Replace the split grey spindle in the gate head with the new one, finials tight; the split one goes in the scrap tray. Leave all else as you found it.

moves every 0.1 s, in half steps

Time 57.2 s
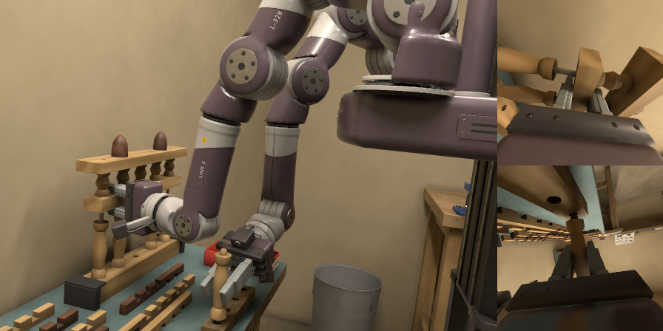C507 R494574416454543422586500449028e527481464 L432546457415498552500400497028e502482418

R511482513
R517488527
R524488552499502502500
R521486573499508502500
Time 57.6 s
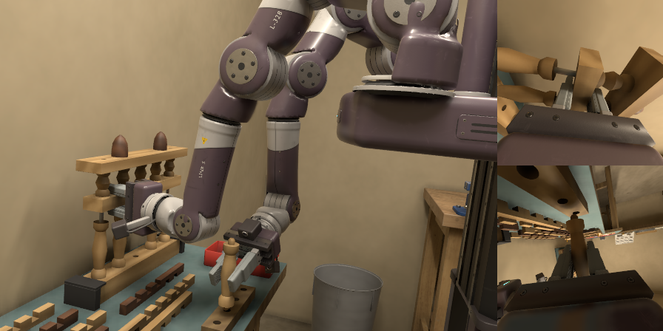C507 R497571422454543423586500449028e527478468 L432546457415498552500400497028e502482418

R499486586500518500500
R473490591500530500500
R447492593500540500500
R431494593500546500500
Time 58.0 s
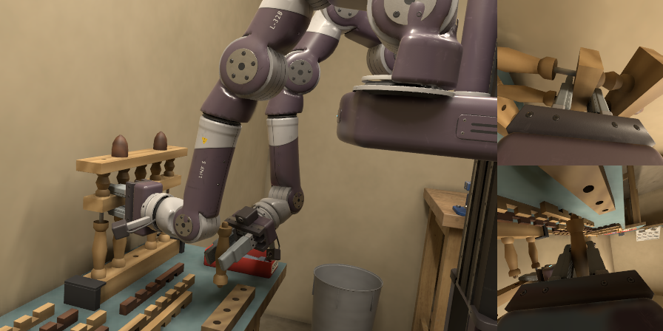C507 R490569443437543435572500431028e526476480 L432546457415498552500400496028e502482418

R424494593500550500500
R423494595500554500500
R419496594500558500500
R417498593500564500500
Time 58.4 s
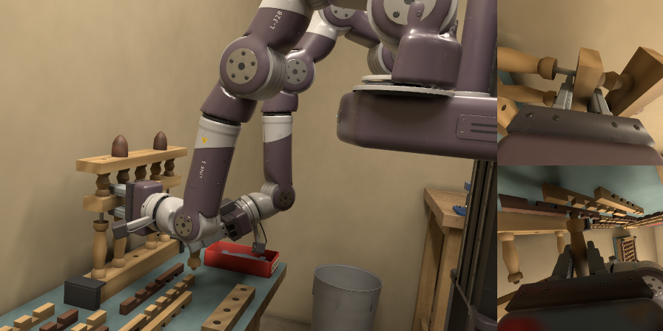C507 R474568462418543463541499409028e524475484 L432546457415498552500400496028e502482418

R416498584500566500500
R420500575500562500500
R424498556502548501500
R437496535500532500500
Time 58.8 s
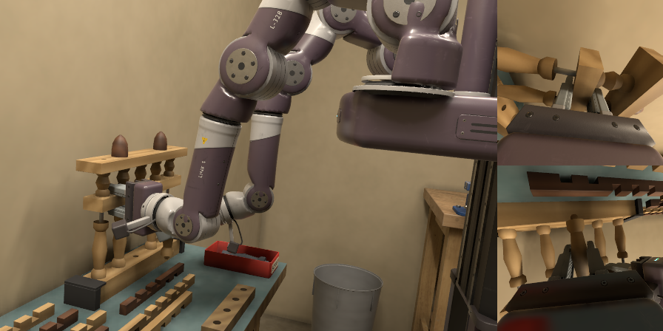C507 R457569476410543496504500400028e522476480 L432546457415498552500400496028e502482418

R454496518500516500500
R471496506
hold
hold
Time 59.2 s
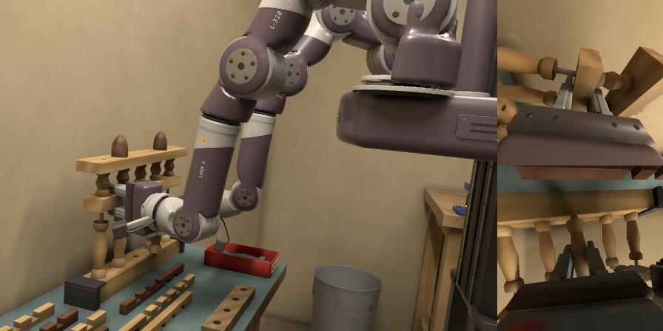C507 R452569478410543500500500400028e520477479 L432546457415498552500400496028e502482418

R501498498
hold
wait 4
R493498500
R480498500503500500500
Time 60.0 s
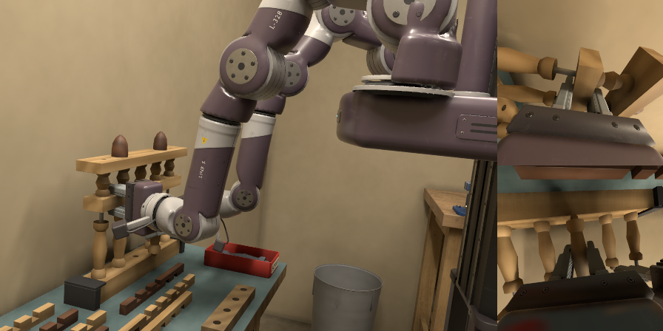C507 R451569478410543500500500400028e520477479 L432546457415498552500400496028e502482418

R466498500
R458498499
R467498501501500498500
R480500500
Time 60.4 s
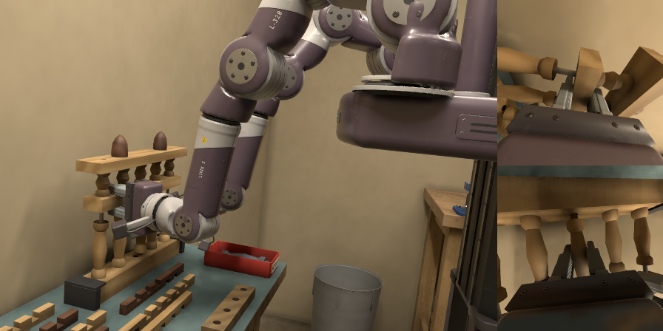C507 R443569478410543501500501400028e518479479 L432546457415498552500400496028e502482418

R492506501
R500512500
R503512500
R503510500
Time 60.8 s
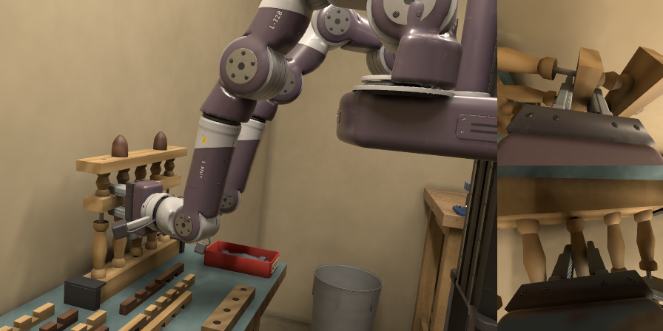C507 R441572478410544501500501400028e517482479 L432546457415498552500400496028e502482418

R503506500
R503500500
hold
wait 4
R506498499
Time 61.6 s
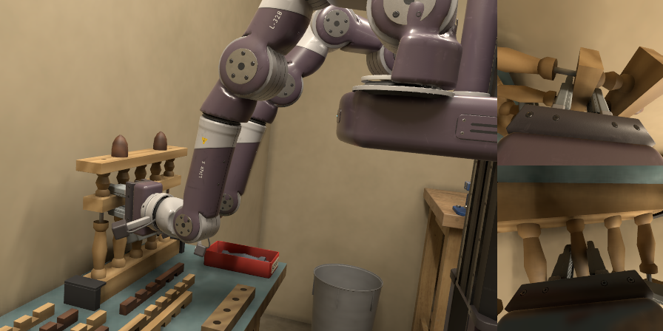C507 R441572478410544501500501400028e517483479 L432546457415498552500400496028e502482418

hold
hold
R503498500
R503498500500500500516
L503498500
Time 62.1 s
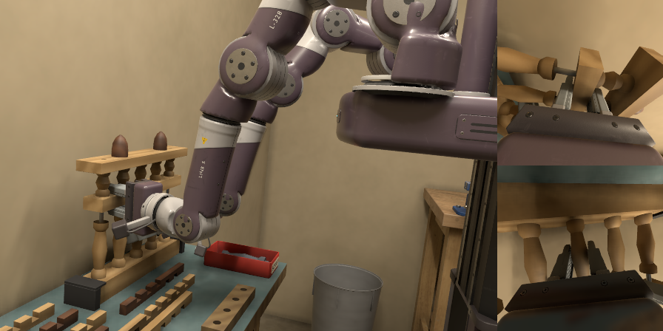C507 R441572478410544501500501400030e518483479 L432546457415498552500400496028e502482418

L503502500
L502504501
L500506500
L503506500
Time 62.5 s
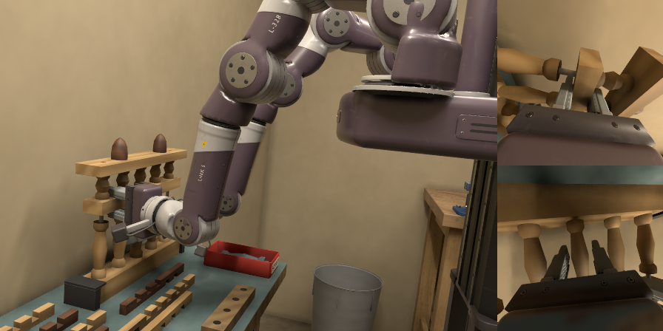C507 R441572478410544501500501400044e518483479 L432547457415498552500400496028e502484418

L503506500
L503506500
L503506500
L503506500
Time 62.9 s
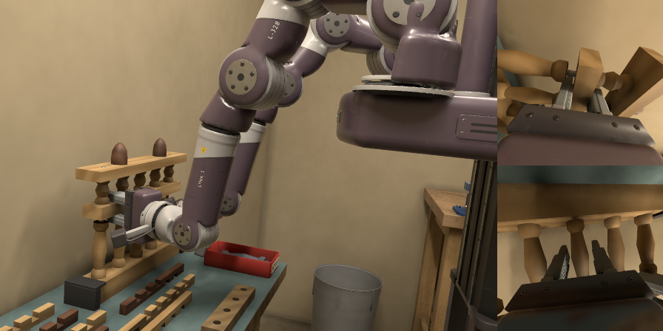C507 R441572478410544501500501400044e518483479 L432550457415498552500400497028e503486418

L503506500
L503506500
L503506500503500500500
L503506500500500500500
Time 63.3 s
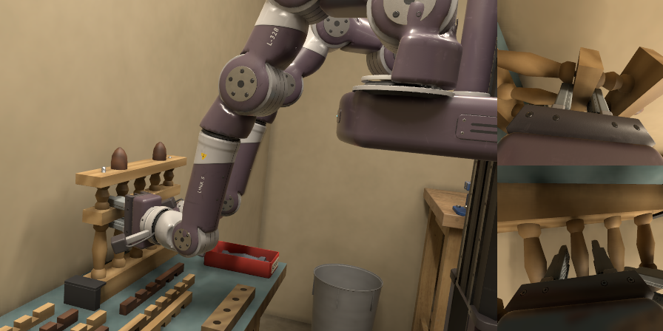C507 R441572478410543501500501400044e518483479 L432552457415498552500400497028e503488417

L503504500497500500500
hold
hold
hold
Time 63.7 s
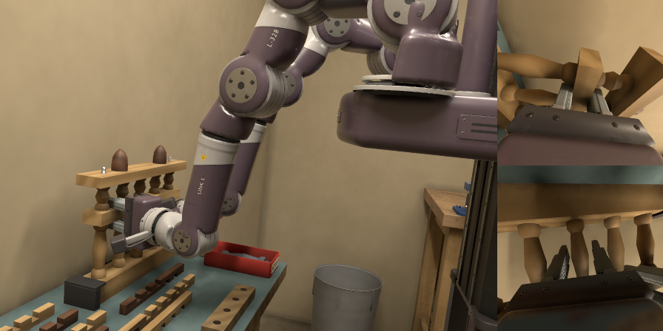C507 R441572478410543501500501400044e517483479 L432553457415499552501400499028e503489417

L503496500504500498500
hold
hold
hold
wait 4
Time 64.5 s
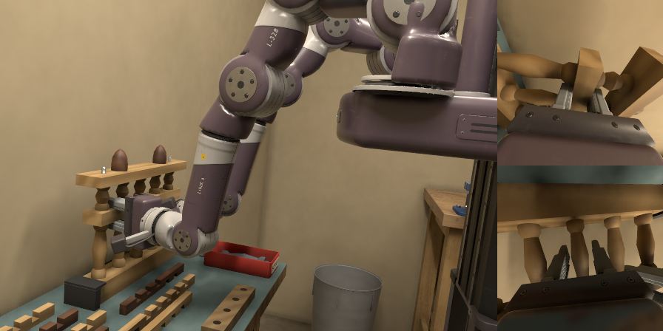C507 R441572478410543501500501400044e517483479 L432553457415499552500400499028e503488417

L503498500500500500522
hold
hold
hold
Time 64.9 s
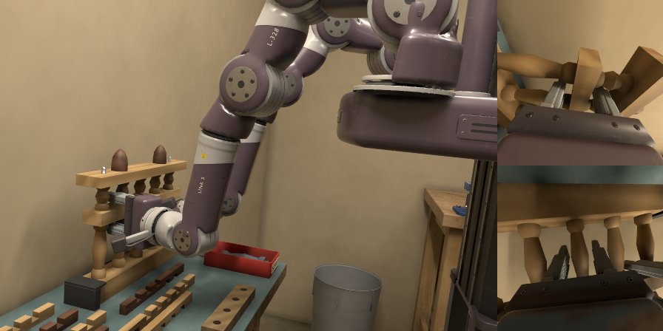C507 R441572478410543501500501400044e517483479 L432553457415499552500400499050e503488417

R504496501 L503498500
R514492501 L512500494496500495500
R530484500 L525500486493500490500
R551474498498500499500 L543494475488500479500
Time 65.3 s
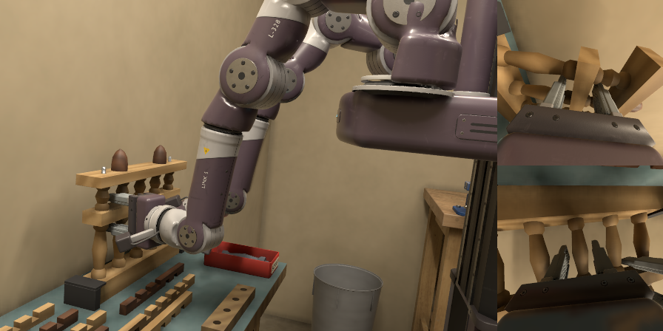C507 R446570478410544501500501400044e518480479 L435553455415506552494400503050e503485417

R564462497498500496500 L559488467485498467500
R568446495498496489500 L565480466489494447500
R562430496498494479500 L563472472494486431500
R552416503499494464500 L552458486500478416500
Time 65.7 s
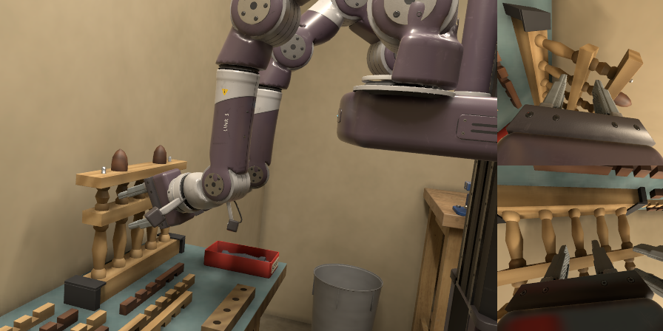C507 R459558477416554498503500400044e520463479 L448549449422544545454411507050e505460417

R541408512500496456500 L540442500504468406500
R531402525501502448500 L526426509504456404500
R524400538500508443512 L517418515501448407510
R517402545498514439500 L505410516494442414500
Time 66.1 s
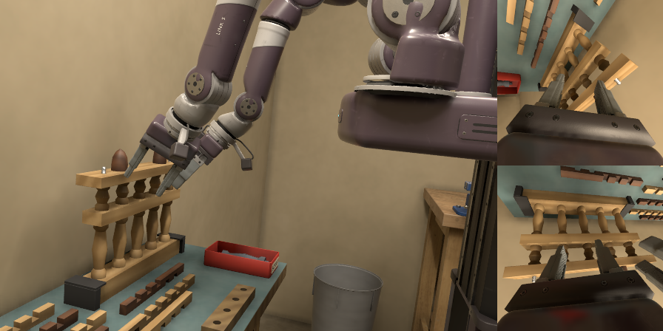C507 R465539483441581499500498400056e525432483 L453534451455585527411458481060e509428418

R510406547496520438505 L497412515487440423500
R501420546493524442500 L491428518489442440500
R494434542493524448500 L485446514490446456500
R486444542494522454500 L480458510490446466500
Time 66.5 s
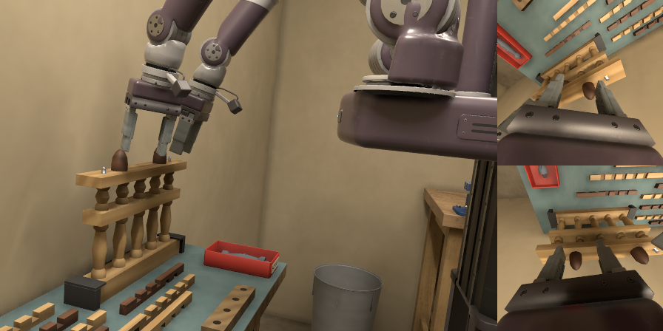C507 R465524491477597501483497402060e526417487 L451520454485599508416492446060e505418422

R470454548495522459500 L468472506495438474500
R456468547496520465500 L460486503497430480500
R456482540499514474500 L454494501498428486500
R468492526499508484500 L457496501497434490500
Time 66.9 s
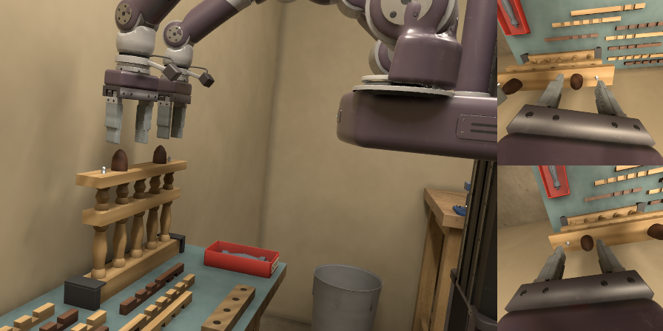C507 R456518500499600500471499404060e516423492 L442518454497600502452500412060e497424425

R486496512499504494500 L471496499498450493500
L484494498498468496500
L496494499500484500500
L501498498
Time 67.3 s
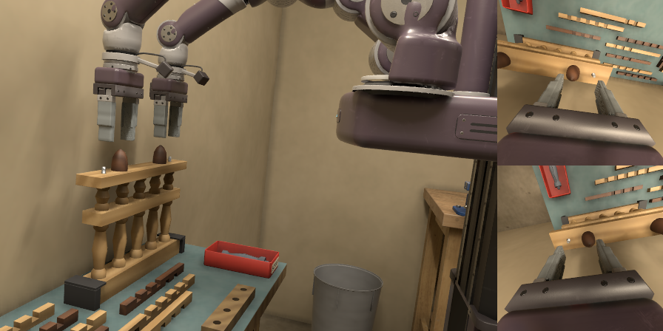C507 R455518501500600499470499405060e514425493 L438517454499600500471500404060e493428426

hold
R500500500
hold
Re497506500 Le493496502
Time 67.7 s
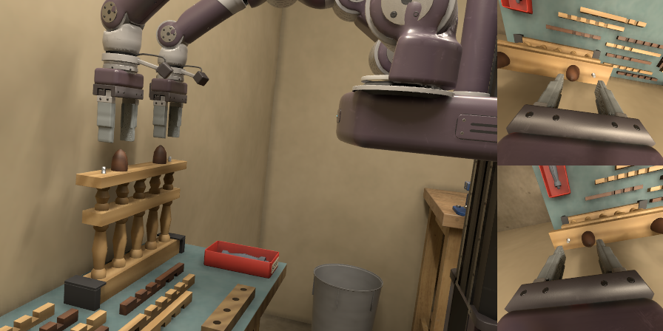C507 R454518501500600499470499405060e514426493 L438518454499600500471500404060e493428426

hold
L503496500
hold
hold
R501500498500500500492 L502500501500500500491
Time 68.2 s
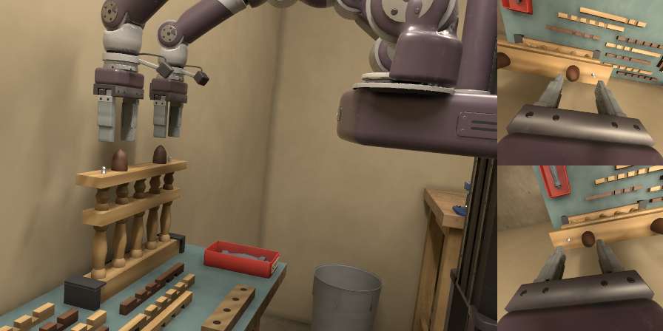C507 R454518501500600499470499405060e514426493 L438517454499600500471500404060e493427426

R497514490e487508498 L504514508e491510508
R491532481500500500488 L505530516500500500495
R490550480 L504548518
R490562483 L503558517
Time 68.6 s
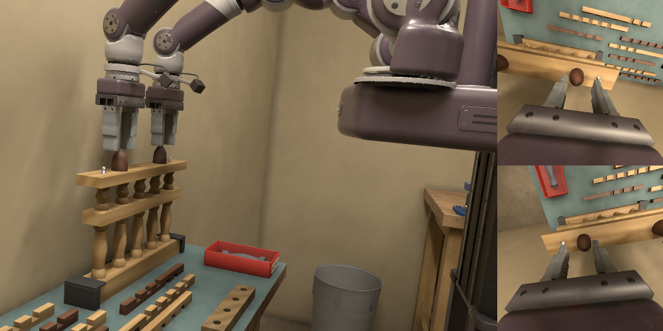C507 R453524498500600499470500405046e511430492 L439523457500600500471500404046e491431428

R495552489 L503548510
R499532494 L505530504
R504514498 L506514499
hold
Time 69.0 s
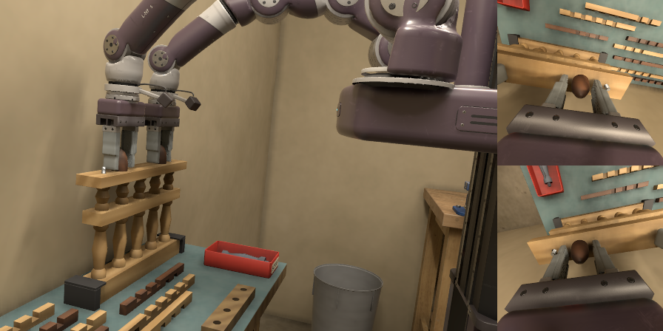C507 R452533497500600499470500405046e509436492 L439531459500600500471500404046e490436430

hold
R501496498499500502460 L501496498500500500460
R501498498499500502460 L500498500500500500460
R503498500500500500462 L501498498500500500470
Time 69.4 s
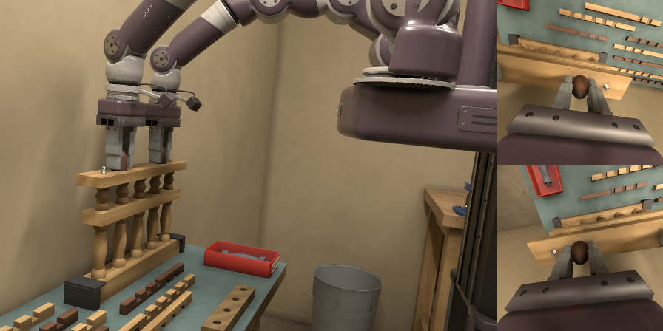C507 R452533497500600499470499405030e509436492 L439531459500600500471500404030e490436430

R503498500 L503498500
hold
hold
hold
R503488500e497506500 L502488497e496490502
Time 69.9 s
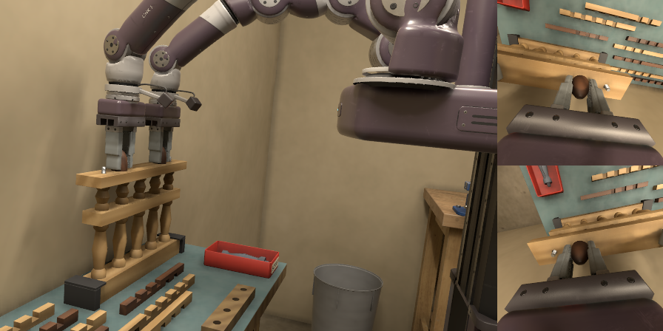C507 R452533497500600499470499405030e509436492 L439531459500600500471500404030e490436430

R504478505 L500478493
R511476525 L494476471
R521480545 L489480447
R524488552 L487486443
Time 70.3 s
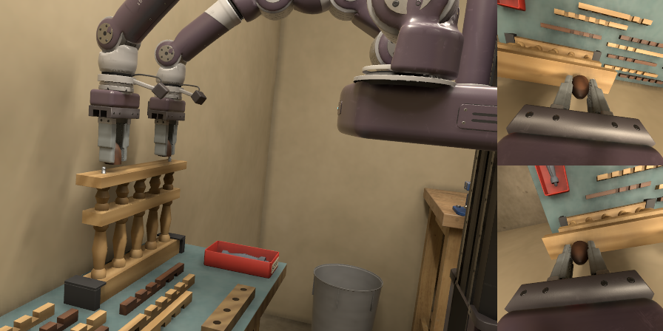C507 R454528503500600499470499405030e511433494 L437527451500600501471500404030e489432427

R520494547 L488494449
R511498528 L494498468
R505498511
hold
